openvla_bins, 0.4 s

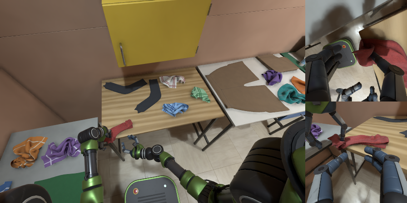R -172 263 872, -70 -36 61, 68 -59 43, 39, tips 0 -29 146, 12 28 147, -12 28 147. L -307 270 875, -3 65 76, 30 -72 63, 67, tips 0 42 146, 12 -42 146, -12 -42 147. Base. Head -9 54. Camera 1678, 0 -58 -81

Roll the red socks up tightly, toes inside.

128 128 128 128 128 128 80 128 128 128 128 128 128 128 128 128 128 132 135 175 140 120 130 128 127 127 128 129 128 128 129 128 128 128 128 128 128
